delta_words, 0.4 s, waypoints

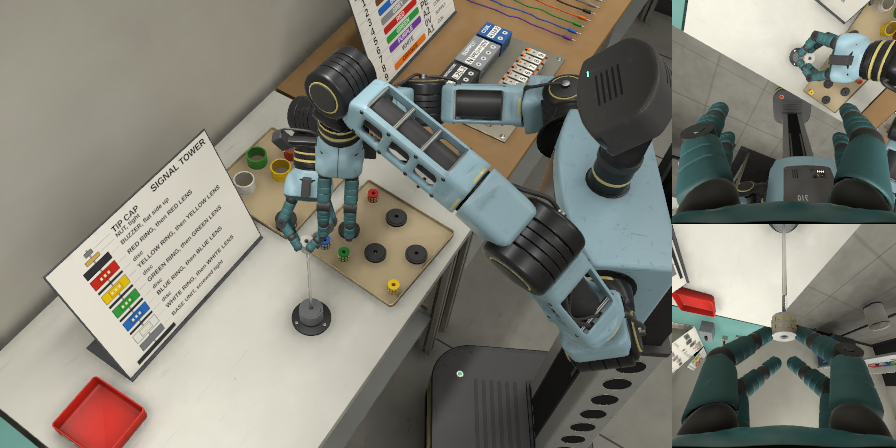R -53 1029 704, -7 77 -64, 99 0 -11, 20, tips 19 -18 131, 19 18 131, -19 11 129, -19 -11 129. L 7 816 642, 0 100 0, 9 0 100, 112, tips 19 66 131, 19 -66 131, -19 -66 131, -19 66 131. Base. Camera 1331, 0 81 59, 100 0 0

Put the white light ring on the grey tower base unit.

R down 166 away 1 close 14t500505499i500490497m500499500r500500500 L right 0 B500500500
